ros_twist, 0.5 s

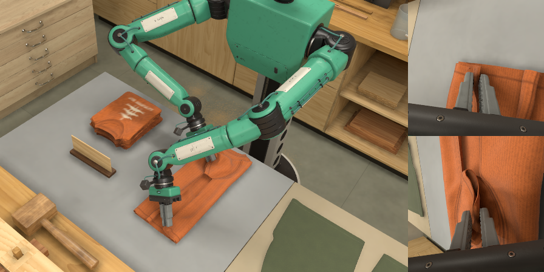R 454 18 40, 24 69 -68, 9 -71 -70, 13. L 774 66 32, 47 51 -72, 0 -81 -58, 9. Base. Camera 1434 567 1304, -60 -36 -72, -58 81 8

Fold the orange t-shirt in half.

right_twist: {linear: {x: -0.005, y: -0.037, z: 0.010}, angular: {x: 0.00, y: 0.00, z: 0.00}}
right_gripper: {position: 0.023}
left_twist: {linear: {x: -0.007, y: -0.023, z: 0.013}, angular: {x: 0.00, y: 0.00, z: 0.00}}
left_gripper: {position: 0.018}
cmd_vel: {linear: {x: 0.000, y: 0.000}, angular: {z: 0.000}}
